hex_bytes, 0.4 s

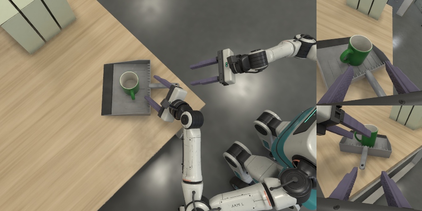R 142 1035 399, -81 59 0, 0 0 100, 59. L -26 1033 342, -53 58 62, 41 -47 78, 82. Camera 1148, 0 97 25, 100 0 0

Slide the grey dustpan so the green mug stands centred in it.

6A293158B80080080089166C8C978A8C87C94A3729
